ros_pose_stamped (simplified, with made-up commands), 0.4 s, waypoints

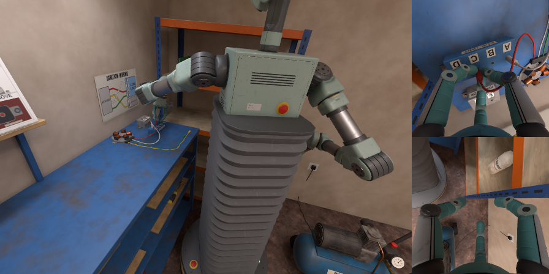R 200 -316 838, 55 25 -80, 64 -74 21, 59, tips 0 -38 146, 32 19 147, -32 19 147. L 482 452 911, -20 17 -96, -97 7 22, 8, tips 0 9 147, 13 -7 147, -11 -4 148. Base. Camera -654 284 1427, 87 -12 -48, -9 -99 9
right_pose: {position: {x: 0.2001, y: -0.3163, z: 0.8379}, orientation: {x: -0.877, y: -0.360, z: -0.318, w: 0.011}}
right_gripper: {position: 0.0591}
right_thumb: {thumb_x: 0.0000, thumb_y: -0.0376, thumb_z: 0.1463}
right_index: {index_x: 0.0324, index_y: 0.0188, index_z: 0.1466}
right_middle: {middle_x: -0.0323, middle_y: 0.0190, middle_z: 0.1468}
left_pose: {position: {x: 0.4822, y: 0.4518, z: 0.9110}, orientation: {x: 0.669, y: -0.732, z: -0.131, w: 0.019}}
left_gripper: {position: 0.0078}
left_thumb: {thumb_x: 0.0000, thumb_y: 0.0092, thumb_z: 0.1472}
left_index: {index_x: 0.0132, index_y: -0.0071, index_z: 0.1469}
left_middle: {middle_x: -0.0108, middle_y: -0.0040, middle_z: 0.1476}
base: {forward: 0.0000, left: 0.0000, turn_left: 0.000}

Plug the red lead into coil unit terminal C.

right_pose: {position: {x: 0.2000, y: -0.3165, z: 0.8378}, orientation: {x: -0.877, y: -0.360, z: -0.318, w: 0.011}}
right_gripper: {position: 0.0597}
right_thumb: {thumb_x: 0.0000, thumb_y: -0.0384, thumb_z: 0.1471}
right_index: {index_x: 0.0324, index_y: 0.0194, index_z: 0.1467}
right_middle: {middle_x: -0.0334, middle_y: 0.0194, middle_z: 0.1467}
left_pose: {position: {x: 0.4811, y: 0.4517, z: 0.9051}, orientation: {x: 0.669, y: -0.732, z: -0.131, w: 0.019}}
left_gripper: {position: 0.0000}
left_thumb: {thumb_x: 0.0000, thumb_y: 0.0066, thumb_z: 0.1463}
left_index: {index_x: 0.0097, index_y: -0.0054, index_z: 0.1456}
left_middle: {middle_x: -0.0054, middle_y: -0.0032, middle_z: 0.1457}
base: {forward: 0.0002, left: -0.0001, turn_left: -0.001}
